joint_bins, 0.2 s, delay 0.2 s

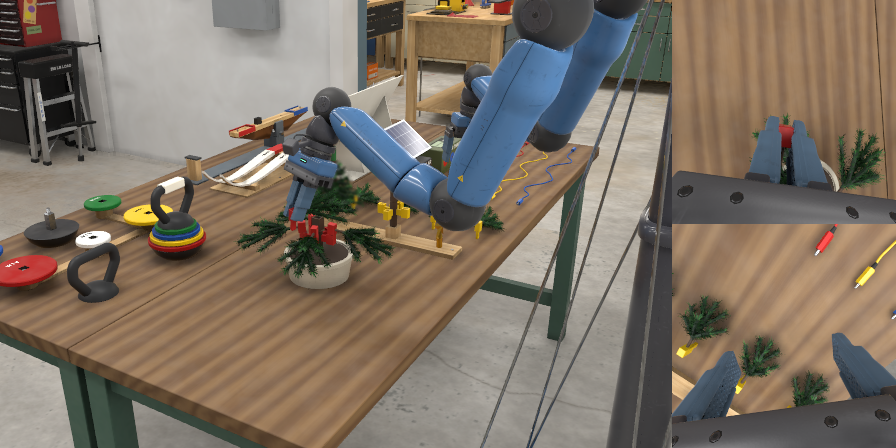R joints 36 21 87 5 -102 -172, 495 -496 160, 13 0 -99, -67 -74 -9, 94. L joints -8 17 104 -23 -110 -106, 551 229 231, 19 34 -92, 96 -26 11, 13. Torso joints 778. Base. Camera -234 1297 763, 50 -77 -39, -84 -54 -1

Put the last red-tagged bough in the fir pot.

128 128 128 128 128 128 255 109 144 100 130 128 148 0 128 128 128 128
